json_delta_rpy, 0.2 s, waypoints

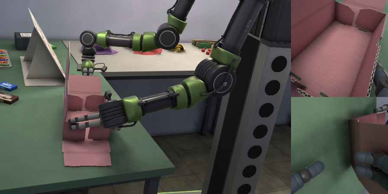R 520 -220 43, 7 82 -57, 6 57 82, 45, tips 0 -32 129, 12 30 130, -12 30 130. L 515 81 55, 34 -77 -54, -92 -38 -4, 126, tips 0 63 151, 12 -106 126, -12 -103 128. Base. Camera 704 1233 650, -27 -88 -38, -96 24 13

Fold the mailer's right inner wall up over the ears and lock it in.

{"right": {"position": {"x": 0.4, "y": 0.1, "z": -0.4}, "rotation": {"roll": 0.0, "pitch": 0.0, "yaw": 0.5}, "grip": 0.35, "thumb": {"thumb_x": 0.0, "thumb_y": 0.4, "thumb_z": 0.0}, "index": {"index_x": 0.0, "index_y": 0.2, "index_z": 0.2}, "middle": {"middle_x": 0.0, "middle_y": 0.1, "middle_z": 0.0}}, "left": {"position": {"x": -1.3, "y": -0.6, "z": -3.6}, "rotation": {"roll": -0.7, "pitch": 2.1, "yaw": 0.0}, "thumb": {"thumb_x": 0.0, "thumb_y": 13.9, "thumb_z": -5.5}, "index": {"index_x": 0.0, "index_y": 4.3, "index_z": 4.8}, "middle": {"middle_x": 0.0, "middle_y": 1.5, "middle_z": 1.1}}, "base": {"forward": -0.1, "left": -0.9, "turn_left": 0.0}}
